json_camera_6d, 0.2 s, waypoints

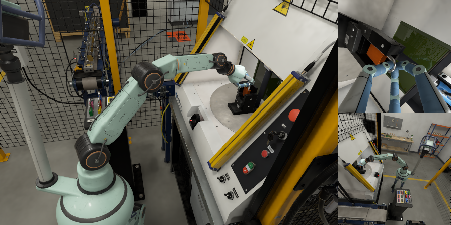R 415 -153 1161, 79 33 51, 57 -70 -44, 4, tips 0 -12 147, 9 6 146, -8 4 146. Base. Camera 929, 2 -77 -64
{"arm": {"position": [0.415, -0.153, 1.161], "rotation": [-0.208, -0.636, 0.743, 0.571, -0.696, -0.436], "gripper": 0.004, "thumb": [0.000, -0.012, 0.147], "index": [0.009, 0.006, 0.146], "middle": [-0.008, 0.004, 0.146]}, "base": [0.000, 0.000, 0.000]}

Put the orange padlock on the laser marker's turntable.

{"arm": {"position": [0.430, -0.154, 1.164], "rotation": [-0.210, -0.637, 0.742, 0.566, -0.698, -0.439], "gripper": 0.003, "thumb": [0.000, -0.010, 0.147], "index": [0.009, 0.006, 0.146], "middle": [-0.008, 0.004, 0.146]}, "base": [0.000, 0.000, 0.000]}
